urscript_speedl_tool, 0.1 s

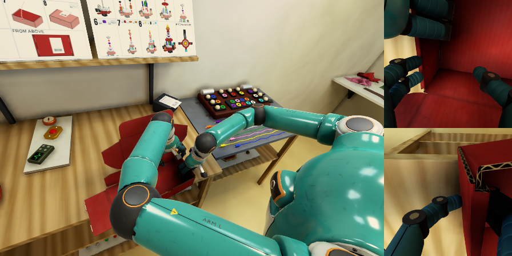R 92 677 473, -10 98 18, -87 0 -50, 7, tips 0 10 140, 12 33 146, -12 34 146. L 7 614 480, 19 97 17, -81 25 -53, 65, tips 0 42 146, 12 -41 146, -12 -40 146. Base. Camera 701, 10 66 74, 99 -15 0

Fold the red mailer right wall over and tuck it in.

speedl(in_tool([0.000, 0.000, 0.000, 0.00, 0.00, 0.00]), a=5) # right
rq_move(255) # right
set_thumb([0.000, 0.000, 0.000]) # right
set_index([0.000, 0.000, 0.000]) # right
set_middle([0.000, 0.000, 0.000]) # right
speedl(in_tool([-0.003, 0.007, 0.012, 0.00, 0.00, 0.00]), a=5) # left
rq_move(122) # left
set_thumb([0.000, 0.000, 0.000]) # left
set_index([0.000, 0.000, 0.000]) # left
set_middle([0.000, 0.000, 0.000]) # left
set_base([0.000, 0.000, 0.00])
